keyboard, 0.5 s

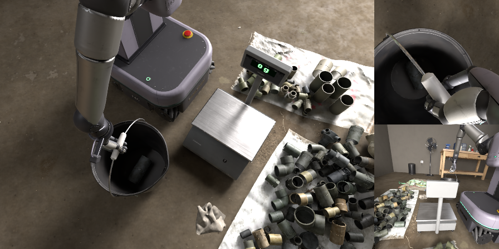R -206 729 212, 63 76 -15, -74 65 18, 0, tips 14 42 102, 17 52 104, 3 44 105, -10 47 102. Camera 1136, -1 93 38, 100 1 0

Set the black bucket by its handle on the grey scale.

> a1 r11
